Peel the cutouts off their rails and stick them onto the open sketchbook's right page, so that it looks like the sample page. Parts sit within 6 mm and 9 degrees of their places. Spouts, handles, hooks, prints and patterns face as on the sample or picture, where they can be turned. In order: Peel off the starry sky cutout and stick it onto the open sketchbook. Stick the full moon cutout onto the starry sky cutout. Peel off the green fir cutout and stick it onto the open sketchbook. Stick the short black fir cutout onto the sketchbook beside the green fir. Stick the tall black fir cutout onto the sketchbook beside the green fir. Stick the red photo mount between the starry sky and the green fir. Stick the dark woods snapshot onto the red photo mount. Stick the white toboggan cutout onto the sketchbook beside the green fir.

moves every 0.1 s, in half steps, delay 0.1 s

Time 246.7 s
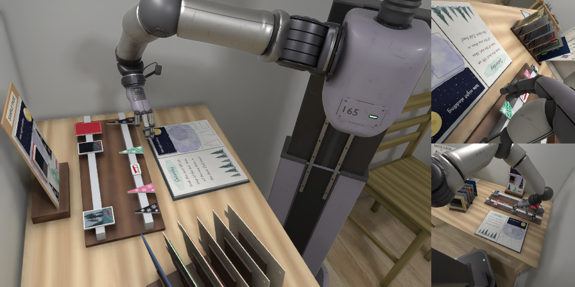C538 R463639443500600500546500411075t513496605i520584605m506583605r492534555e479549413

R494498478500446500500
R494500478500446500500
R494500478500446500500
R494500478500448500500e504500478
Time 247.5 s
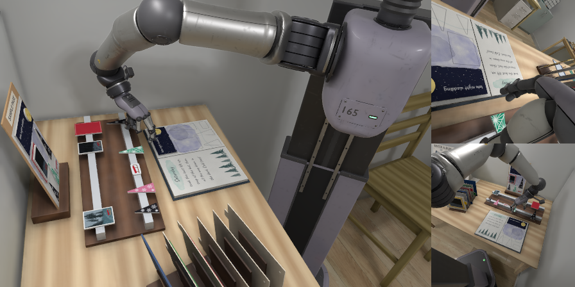C538 R461639436500600500587500450075t513496605i520584605m506583605r492534555e480550405

R494498478500446500500
R494498478500446500500
R494498478500448500500
R494498478500448500500
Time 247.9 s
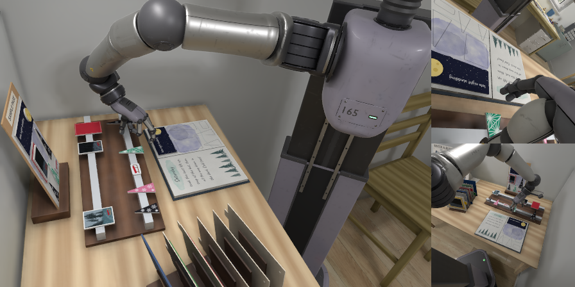C538 R459639433500600500597500477075t513496605i520584605m506583605r492534555e481550400

R494498478500446500500
R494498478500446500500
R494498478500446500500
R494498478500448500500
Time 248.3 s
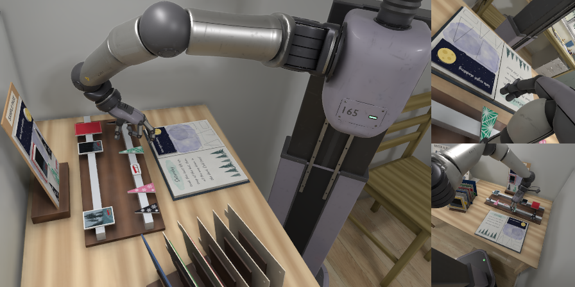C538 R458639430500600500600500505075t513496605i520584605m506583605r492534555e483551394

R495498480500452500500e520506456
R496498484500462500500e516510463
R499498489500472500500
hold
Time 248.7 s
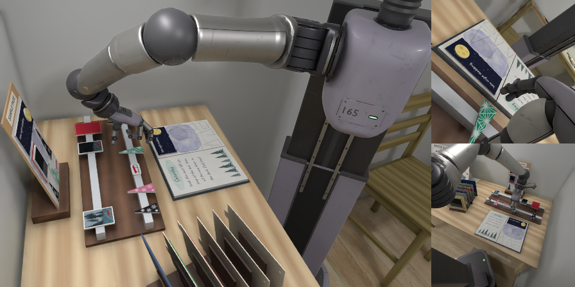C538 R457639427500600499596500530075t513496605i520584605m506583605r492534555e486551387

hold
R502498499500496500500
hold
hold
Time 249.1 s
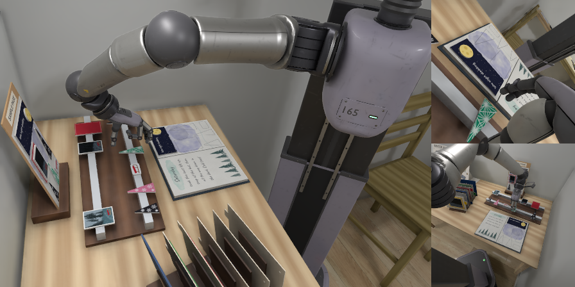C538 R457639426500600499594500534075t513496605i520584605m506583605r492534555e487552385

hold
R502506499
R502512499
R504524499
R504530499501502502500
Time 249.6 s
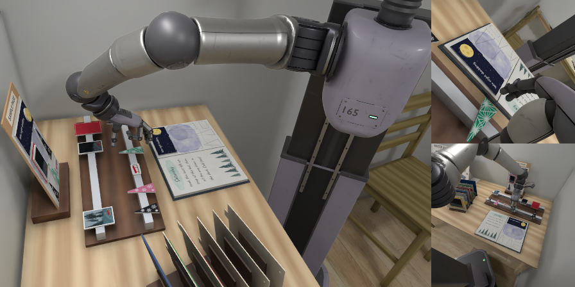C538 R457639426500600499594500535075t513496605i520584605m506583605r492534555e487552385

R504536499
R504534501
R502528501
R502520501
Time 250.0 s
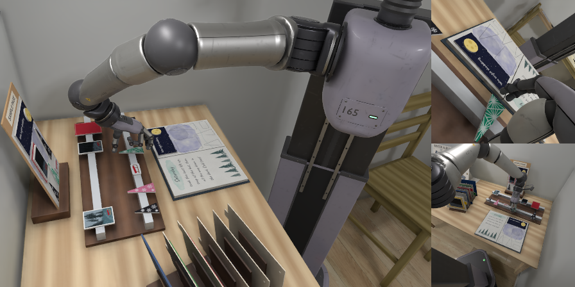C538 R457645426500600500594500534075t513496605i520584605m506583605r492534555e487556385

R502512501
hold
hold
hold
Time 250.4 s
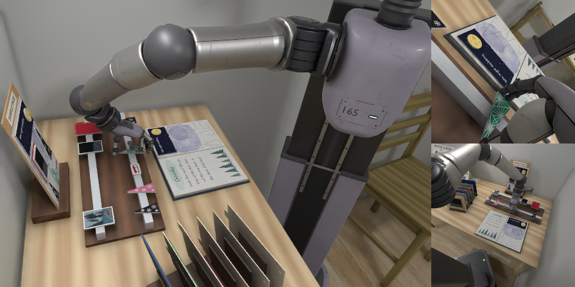C538 R457647426499600500594500534075t513496605i520584605m506583605r492534555e486557386

hold
Rt500504500i500495500m500495500
R502498499
Ri500496500m500495500
Rt500503500i500496500m500495500
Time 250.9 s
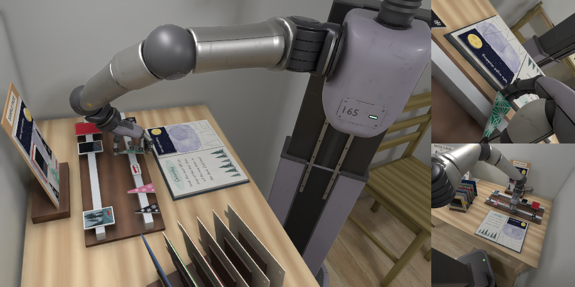C538 R457647426499600500594501534067t513499605i520579605m506579605r492534555e486558386

Rt500503500i500496500
Rt500503500
Rt500501500i499500500
Rt500503500i499500500m500499500r500500498
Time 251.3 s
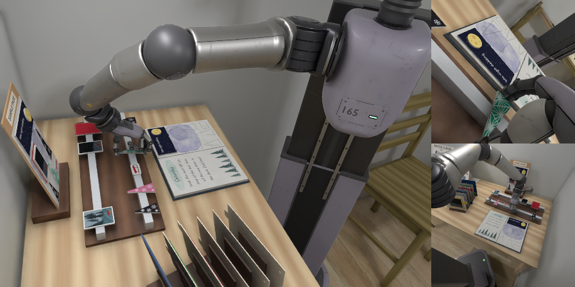C538 R457647426499600500594501534062t513501605i520575605m506575605r492534555e486558386

hold
Rt500504500i500498500m500497500r500500497
Rt500504500
Rt500504500i500498500r500500498
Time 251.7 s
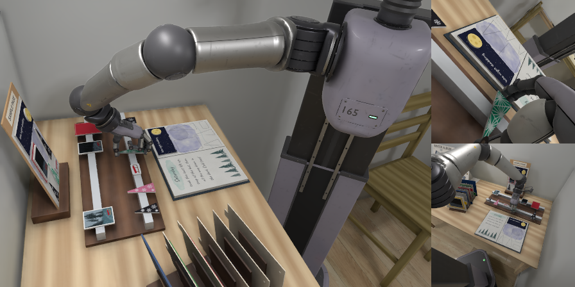C538 R457647426499600500594501534061t513502605i519575605m505574605r492534553e486558386

Rt500505500i500498500r500501498
hold
hold
hold
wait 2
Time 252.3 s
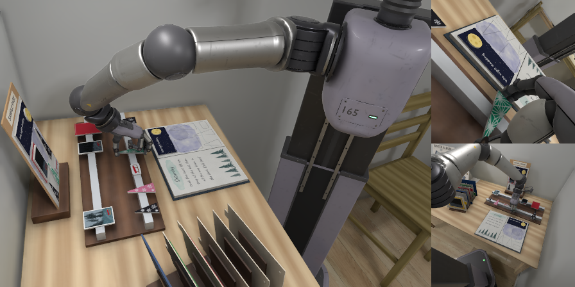C538 R457648426499600500594501534060t513502604i520575605m505574605r492535550e486558386

R504496501
hold
Rt500506500i500497500m500497499
R502498501i500498500m500499500
Rr500500501
